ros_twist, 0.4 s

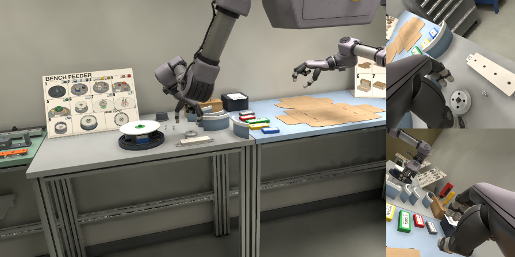R 430 -220 177, 25 51 -83, 37 74 56, 40, tips 15 19 124, 23 74 126, 5 75 125, -11 40 66, -27 38 60. L 400 331 69, 6 10 -99, 22 97 12, 70, tips 15 -5 124, 24 -89 125, 5 -89 125, -11 -40 66, -27 -38 60. Base. Camera -885 591 503, 92 -20 -34, -23 -97 -6

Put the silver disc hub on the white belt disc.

right_twist: {linear: {x: 0.000, y: 0.000, z: 0.000}, angular: {x: 0.00, y: 0.00, z: 0.00}}
right_gripper: {position: 0.041}
right_thumb: {thumb_x: 0.000, thumb_y: 0.000, thumb_z: 0.000}
right_index: {index_x: 0.000, index_y: 0.000, index_z: 0.000}
right_middle: {middle_x: 0.000, middle_y: 0.000, middle_z: 0.000}
right_ring: {ring_x: 0.000, ring_y: 0.000, ring_z: 0.000}
right_little: {little_x: 0.000, little_y: 0.000, little_z: 0.000}
left_twist: {linear: {x: 0.017, y: -0.029, z: -0.057}, angular: {x: -0.24, y: 0.14, z: 0.10}}
left_gripper: {position: 0.071}
left_thumb: {thumb_x: 0.000, thumb_y: 0.000, thumb_z: 0.000}
left_index: {index_x: 0.000, index_y: 0.000, index_z: 0.000}
left_middle: {middle_x: 0.000, middle_y: 0.000, middle_z: 0.000}
left_ring: {ring_x: 0.000, ring_y: 0.000, ring_z: 0.000}
left_little: {little_x: 0.000, little_y: 0.000, little_z: 0.000}
cmd_vel: {linear: {x: 0.000, y: 0.000}, angular: {z: 0.000}}
